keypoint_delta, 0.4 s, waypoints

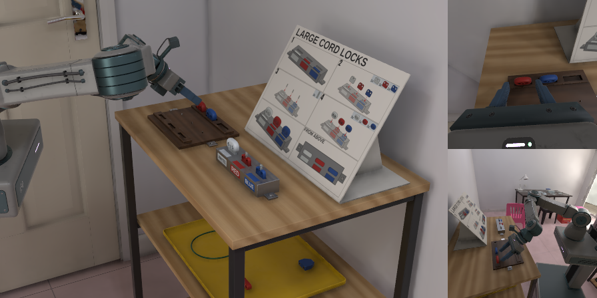R -92 649 1633, 66 68 33, 45 0 -89, 55. Camera 1559, 0 44 90, 100 1 0

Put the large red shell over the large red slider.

R524524511499500501499500501
